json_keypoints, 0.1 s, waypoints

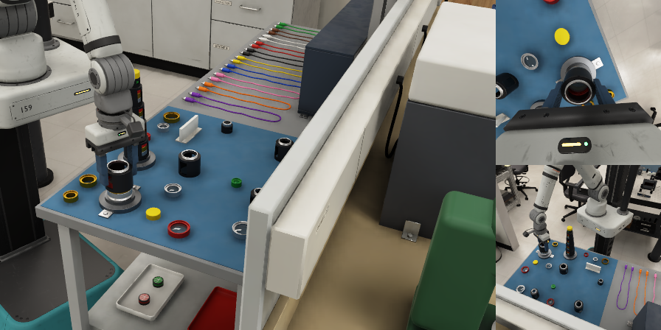R 534 -34 71, 0 0 -100, -7 -100 0, 57. Base. Camera 1400 -607 732, -56 64 -52, 72 69 6
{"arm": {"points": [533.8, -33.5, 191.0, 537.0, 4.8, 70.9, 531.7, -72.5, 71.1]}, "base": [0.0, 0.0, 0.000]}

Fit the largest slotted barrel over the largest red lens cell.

{"arm": {"points": [533.6, -33.4, 187.9, 536.2, 0.3, 68.0, 532.1, -66.7, 67.8]}, "base": [-0.2, 0.0, 0.000]}
